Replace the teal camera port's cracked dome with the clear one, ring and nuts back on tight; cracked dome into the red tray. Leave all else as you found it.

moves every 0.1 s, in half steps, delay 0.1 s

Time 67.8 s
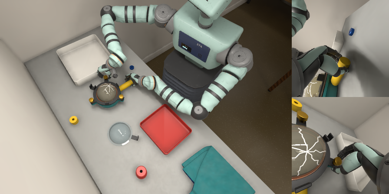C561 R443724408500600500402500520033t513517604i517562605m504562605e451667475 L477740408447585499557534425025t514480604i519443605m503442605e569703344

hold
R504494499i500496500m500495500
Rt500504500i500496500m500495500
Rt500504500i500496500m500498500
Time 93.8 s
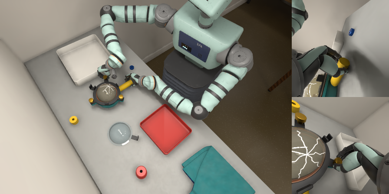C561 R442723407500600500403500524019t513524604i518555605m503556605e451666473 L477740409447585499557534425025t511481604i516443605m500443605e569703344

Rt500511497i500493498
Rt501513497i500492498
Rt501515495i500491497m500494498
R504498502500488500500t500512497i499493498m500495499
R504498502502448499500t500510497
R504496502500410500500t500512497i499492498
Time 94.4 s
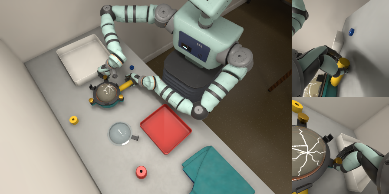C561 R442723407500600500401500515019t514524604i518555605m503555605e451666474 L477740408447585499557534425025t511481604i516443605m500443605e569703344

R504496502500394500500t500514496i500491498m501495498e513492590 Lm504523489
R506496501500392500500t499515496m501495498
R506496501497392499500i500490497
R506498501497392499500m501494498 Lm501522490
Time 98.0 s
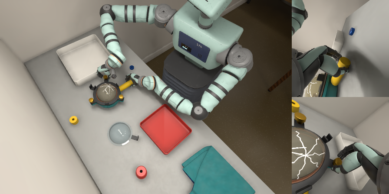C561 R442723407501600500403501524032t513517605i517562605m504562606e451665474 L477740408447585499557534426025t513481604i518443605m504442605e569703344

R504496499t499503500m500499500 Lm502521490
Rt499507500i500495500m500494500
R504498499
R504498499t500506500i500495500m500494500
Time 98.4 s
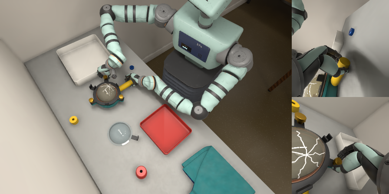C561 R442723407500600500403500524026t513521605i517560605m504559606e451665473 L477740408447585499557534425025t513481604i518443605m502443605e569703344

Rt500501500i500495500m500494500
Ri500495500m500499499
Rt500503499i500499500m500498499
Rt501510497i500497499m500497498
R504496499500494500500t501516495i500493497m500494498
R504496499500456500500t501514496i500493498
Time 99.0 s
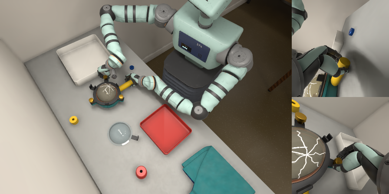C561 R442723407500600500403500524022t512522605i517556606m504556606e451665473 L477740408447585499557534425025t513481604i518443605m502443605e569703344

R504496502500414500500t501512497
R504496502500396500500t501513497
R504496502498392501500t500514496i499492498m500494498
R504496502497392499500t500516495i499491497m500493498
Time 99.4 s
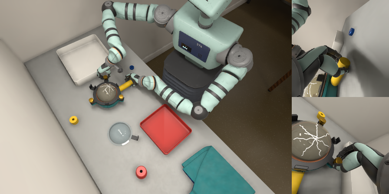C561 R443723407501600501404501472019t514524604i518556605m503556605e452666486 L477740408447585499557534425025t513481604i518443605m502443605e569703344

R506496501499392498500t500517495
R503496501499396498500i500490497
R503496501497400499500t500516495
R501496502497404499500
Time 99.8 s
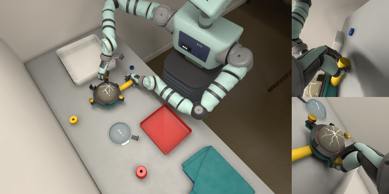C561 R443723407501600502454502411018t513525605i517555605m503556606e457661499 L477740408447585499557534425025t513481604i518443605m502443605e569703344

R500496500497404499500
R502496499497400499500
R502496499499396498500e482540449
R502496499499392498500
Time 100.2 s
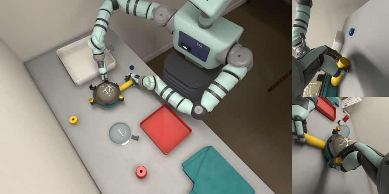C561 R443723408499600501526501403018t514525605i518555605m503555606e456665498 L477740408447585499557534425025t513481604i518443605m502443605e569703344

R503496498499392498500t498517494
R503496498499420498500
R505494497500464500500
hold
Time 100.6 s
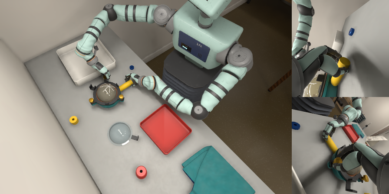C561 R443723408500600500581500441018t514524605i518555605m503555606e452672484 L477740408447585499557534425025t513481604i518443605m502443605e569703344

hold
Rt498516495i499492498
R504496499500502500500t499508498i499496499m501497499
R504496499500512500500t500499500i500501500m500501500 Lt509448462m502522489
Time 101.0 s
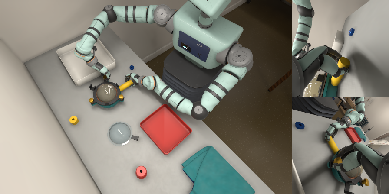C561 R443723408500600500585500448018t514524605i518555605m503555606e452672483 L477740408447585499557534425025t513481604i518443605m502443605e569703344

R503496498502548499500
R503496498500586500500t500499500i500502500m500502500
R504496499498602501500t500499500i500502500m500502500
R506496501500602500500t500498500i500503500m500504500e516452552
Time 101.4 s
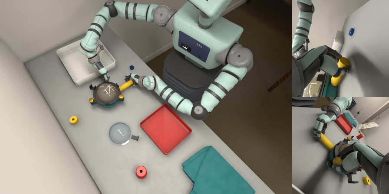C561 R443723407500600501554501416023t514521605i518557605m503557606e454670491 L477740408447585499557534425025t513481604i518443605m502443605e569703344

R504496499500600500500t500494500i500506500m500505500
R504496499498596501500t499495499i500504500
R504498499498594501500
R504496499498594501500t499499499
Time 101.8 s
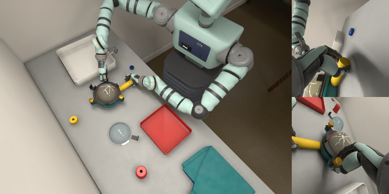C561 R443723408500600502491502400032t513517605i518562605m503561606e457660500 L477740408447585499557534426025t513481604i518443605m502443605e569702344

R503494498498598501500
R501494497498602501500t500501500
R501494497499604503500
R501496497501606504500
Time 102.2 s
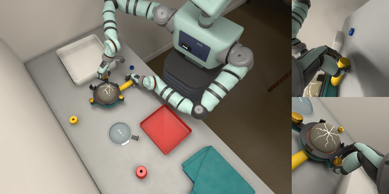C561 R443723407502600500420501440033t513517604i518562605m503562606e455661496 L477740408447585499557534426025t513481604i518443605m502443605e569702344

R501494497501578504500
R502494499502534503500
hold
R504496502501502502500
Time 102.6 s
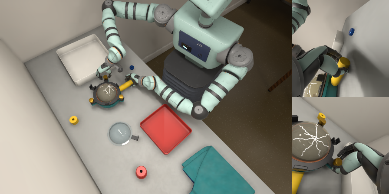C561 R443723407500600500402500480032t513517604i518562605m503562606e452665485 L477740408447585499557534426025t513481604i518443605m502443605e569702345

hold
hold
Rt500499500m500498499 Lt508448463i499538477
Rt500504500i499496500m500494499
R504496499
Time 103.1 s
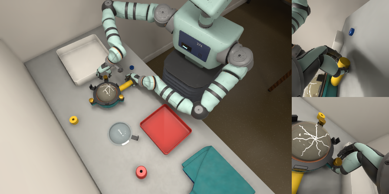C561 R443723407500600500402500481032t513517604i518562605m503561605e452665484 L477740408447585499557534426025t512481604i517443605m502443605e569702345

Ri500496500m500495500
Rt500503500i500496500m500496500
Rt500503500i500496500m500501500
Ri500496500
Rt500503500i500501500
R504498499500492500500t500501500i500498500m501498500
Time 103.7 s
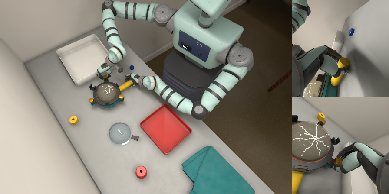C561 R443723407500600500402500481022t513522604i518556605m503557605e452665484 L477740408447585499557534426025t512481604i517443605m502443605e569702345

R504498499500456500500t500506498i500494498m501496499
R503496501499418498500t501511497i500490497m501494498
R504496502499400498500t501514496i499490497m500494498
R505496504500396500500m500494498
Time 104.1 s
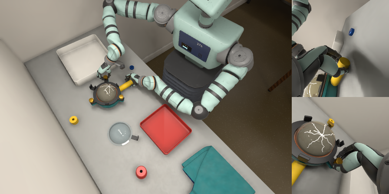C561 R443723407501600501413501451019t514524604i518554605m504557605e454664491 L477740408447585499557534426025t512481604i517443605m502443605e569702345

R504496502500400500500
R501494502497404499500m500493498
R499494503497406499500t500513496
R498494501497406499500
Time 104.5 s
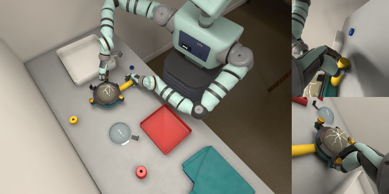C561 R444723407500600502471502404018t514525604i517554605m503556605e457660500 L477740408447585499557534426025t512481604i517443605m502443605e569702344

R500494500497404499500
R502496499499400498500
R502494499499424498500e484530452
R502494496497464499500
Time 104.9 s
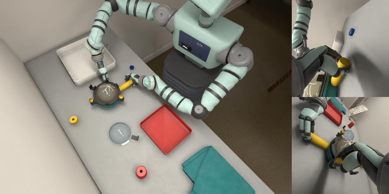C561 R443723408500600501542501409018t515524604i517554605m503555605e455666495 L477740409447585499557534426025t512481604i517443605m502443605e569702345

R503494498t497514496i500492498m501495499
hold
Rt497513496i500493498
R502496499500502500500t499506498i500497499m500498499
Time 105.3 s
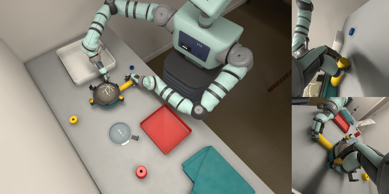C561 R443723407500600500556500417018t514524604i517553605m503555605e454667492 L477740408447585499557534426025t512481604i517443605m502443605e569703344

R502496499500506500500t501500500i500501500m500500499
R502496499500532500500t501499500m500501500
R502496499501568502500t501499500i499502500m500502500
R503496501501588502500t501499500i499502500m500502500
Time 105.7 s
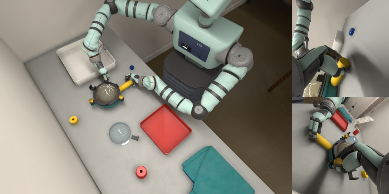C561 R443723407500600500546500411021t514522604i518555605m503556605e455666494 L477740408447585499557534426025t511481604i517443605m502443605e569703344

R504496499500594500500t501497500i499503500m500503500
R504496499500594500500t499496500i500505500m500504500
R504496499500592500500i501506500
R504496499498594501500i501503500
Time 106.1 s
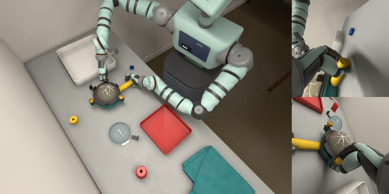C561 R443723407501600501479502402027t515520604i517559605m503559605e457659499 L477740408447585499557534426025t511481604i517443605m502443605e569703344

R502494499499596503500
R501494497499598503500t499499500
R501496497501600504500
R502494499501580504500
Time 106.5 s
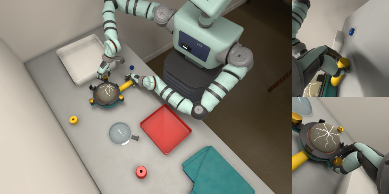C561 R443723407502600500420501441032t514518604i518562605m503561605e455662494 L477740408447585499557534426025t511481604i517443605m502443605e569703344

R502494499502540503500
hold
R502496503501502502500
hold
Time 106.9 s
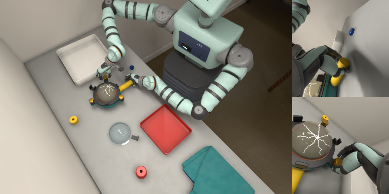C561 R443723407500600500404500473032t513517604i518562605m503561605e452664486 L477740408447585499557534426025t511481604i517443605m502443605e569703344

hold
Rt500505500i500495500m500495500
hold
R503498501i500495500m500495500
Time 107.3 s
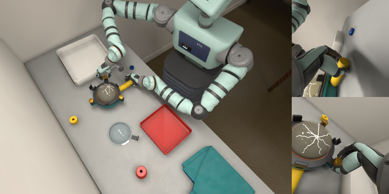C561 R443723407500600500404500474028t513519604i518560605m503559605e452664486 L477740408447585499557534426025t511481604i517443605m502443605e569703344

Rt500504500i500495500m500494500
Ri500495500m500495500
Rt500499500i500499500m500499500
Rt500505499i500496499m501498499
Rt501512497i499493498m501496498
Rt501516495i499490496m501495497
hold
Rt501515496i500488497m500493498
hold
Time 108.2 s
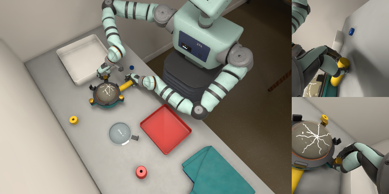C561 R442723407500600500404500474019t513524604i518555605m504555605e452664486 L477740408447585499557534426025t511481604i517443605m502443605e569703344

Rt500510498i500492499m500494499
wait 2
Rt501511497i499492497
R503496501500482500500
R504496499500444500500
R504496502500416500500
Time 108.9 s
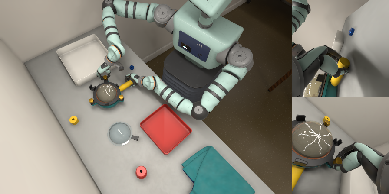C561 R442723407500600500407500463019t513523604i518555605m503554606e453664487 L477740408447585499557534426025t511481604i517443605m502443605e569703344

R505496504500404500500t501513497i499492498e517474554
R504496502499404498500t501514496i499491498m501494498
R504496502499406498500t501515495i499489497m501493497
R503496501497408499500
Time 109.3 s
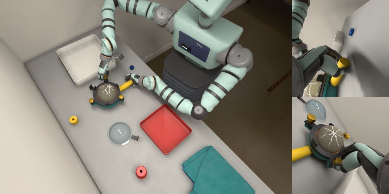C561 R443723407500600501446501416019t514524604i518555605m503555606e456659498 L477740408447585499557534426025t512481604i517443605m502443605e569703344

R501496502497410499500t500515495
R501496502500410500500
R503496501500406500500
R503496501497416499500
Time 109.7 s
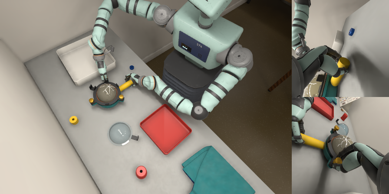C561 R443723407500600501520501402018t514524604i518555605m504554605e456661498 L477740408447585499557534426025t512481604i517443605m502443605e569703344

R503496501497450499500
hold
Rt499515496i499490497m500494498
Rt499511497i500493498m500496498
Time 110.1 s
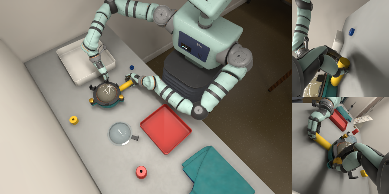C561 R443723407500600499549499413018t514523604i518554605m504554605e454666494 L477740408447585499557534426025t512481604i517443605m502443605e569703344

Rt499507498i500495499m500497499
R503496501501504502500t500502500i500499500m500499500
R503496501501520502500t500499500i500501500m500501500
R503496501500556500500t500499500i500501500m500502500
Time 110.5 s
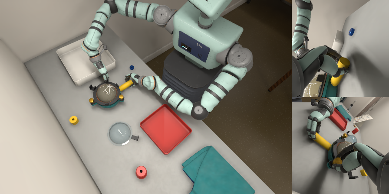C561 R443723407500600500546500411020t514522605i518555606m503555606e454666494 L477740408447585499557534426025t512481604i517443605m502443605e569703344

R503498501500588500500t500499500i500502500m500502500
R503498501500594500500t501498500i500502500m500502500
R504496499500592500500t500495500i499506500m501506500
R504496499500592500500t500496500i499506499
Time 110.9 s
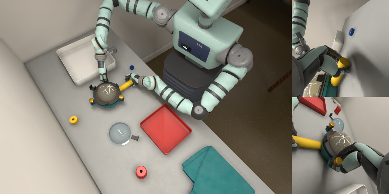C561 R443723407501600501486501401025t514520605i518558606m503558606e457659499 L477740408447585499557534426025t512481604i517443605m502443605e569703344

R503494498499594503500t499497500i500504500
R502494496499598503500i500501500
R501494497499602503500m499500499
R501494497499604503500e479520427
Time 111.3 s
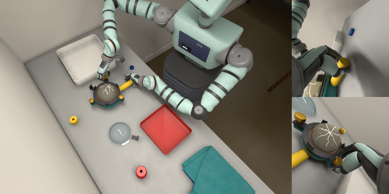C561 R443723407502600501430502428033t513517605i518563606m504562606e455660496 L477740408447585499557534426025t512481604i517443605m502443605e569703344

R501496497501604504500
R502494499502572503500
R502494499502530503500
hold
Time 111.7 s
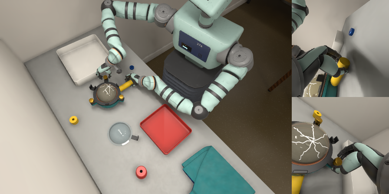C561 R443723407501600499401501489033t513517605i518562606m503562605e452663482 L477740408447585499557534426025t512481604i517443605m502443605e569703345

hold
R503498501t500501500i500498500 Lt508448464m502523489
Rt500505500i500494500m500496501
Ri500494500
